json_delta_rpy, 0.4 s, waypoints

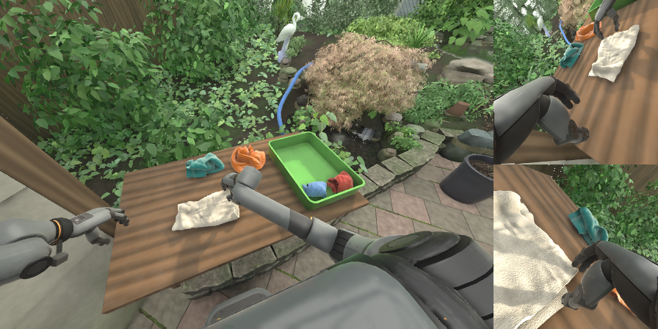R 550 -98 34, 1 1 -100, 93 37 1, 55, tips 17 11 124, 27 83 125, 6 83 125, -16 83 121. L 472 321 124, 0 0 -100, -76 65 0, 50, tips 17 -13 123, 27 -80 125, 6 -80 125, -16 -80 121. Base. Camera 125 -26 681, 64 -23 -73, -33 -94 0

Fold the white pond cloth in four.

{"right": {"position": {"x": -0.6, "y": 0.4, "z": -14.2}, "thumb": {"thumb_x": 0.1, "thumb_y": -0.7, "thumb_z": -0.1}, "index": {"index_x": 0.1, "index_y": -0.3, "index_z": 0.0}, "middle": {"middle_x": 0.0, "middle_y": 0.2, "middle_z": 0.0}, "ring": {"ring_x": -0.3, "ring_y": 0.4, "ring_z": 0.0}}, "left": {"position": {"x": -0.2, "y": -0.1, "z": 0.1}, "thumb": {"thumb_x": 0.1, "thumb_y": 0.3, "thumb_z": -0.3}, "index": {"index_x": 0.2, "index_y": -0.5, "index_z": -0.1}, "middle": {"middle_x": 0.0, "middle_y": -0.4, "middle_z": -0.6}, "ring": {"ring_x": 0.1, "ring_y": -0.2, "ring_z": 0.0}}}
